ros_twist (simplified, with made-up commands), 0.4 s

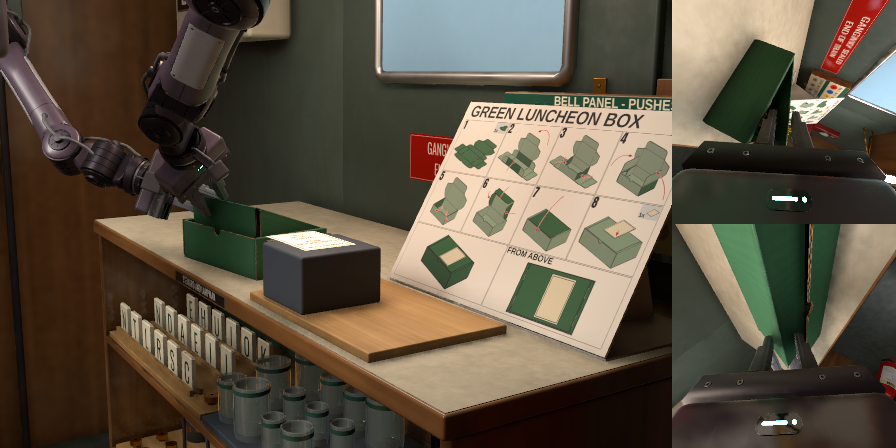R 450 27 953, 52 49 -70, -78 -7 -62, 31. L 474 87 940, 67 -68 -30, 38 -3 93, 21. Base. Camera -71 -1217 1161, 51 84 -18, 85 -52 0

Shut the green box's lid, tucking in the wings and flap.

right_twist: {linear: {x: -0.001, y: 0.000, z: 0.000}, angular: {x: -0.01, y: -0.02, z: 0.00}}
right_gripper: {position: 0.029}
left_twist: {linear: {x: -0.055, y: 0.057, z: 0.024}, angular: {x: 0.00, y: 0.00, z: 0.00}}
left_gripper: {position: 0.020}
cmd_vel: {linear: {x: 0.000, y: 0.000}, angular: {z: 0.000}}
